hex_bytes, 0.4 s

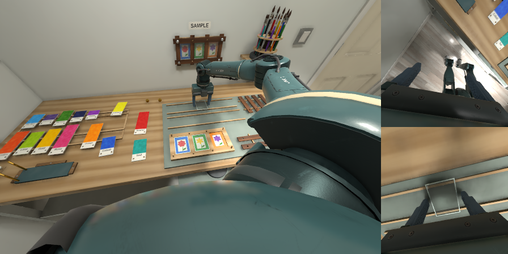R 65 467 610, 0 100 1, 99 0 17, 78. L -387 227 -9, 0 100 0, 76 0 64, 110. Base. Head -40 48. Camera 1356, 0 74 67, 100 0 0

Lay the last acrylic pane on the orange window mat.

7FE803803800800800715800800800800800800000800800800800800
